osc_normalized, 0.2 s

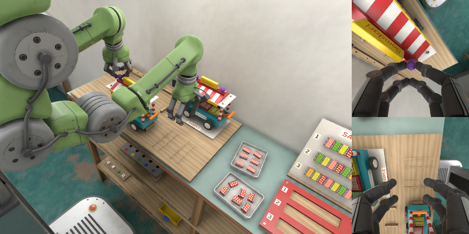R 463 -221 168, 0 1 -100, -100 -3 0, 51, tips 19 -33 146, 18 33 147, -18 34 147, -18 -33 147. L 437 90 220, 23 27 -93, -73 68 2, 13, tips 18 15 146, 18 -13 146, -18 -7 146, -18 5 146. Base. Camera -24 -585 732, 56 46 -69, 66 -75 4

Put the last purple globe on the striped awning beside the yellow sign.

[0.000, 0.000, 0.000, 0.000, 0.000, 0.000, 0.20, 0.000, 0.000, 0.000, 0.000, 0.000, 0.000, 0.000, 0.000, 0.000, 0.000, 0.000, 0.000, 0.003, 0.006, -0.024, 0.000, 0.000, 0.000, 1.00, 0.000, 0.000, 0.000, 0.000, 0.000, 0.000, 0.000, 0.000, 0.000, 0.000, 0.000, 0.000, 0.000, 0.000, 0.000]
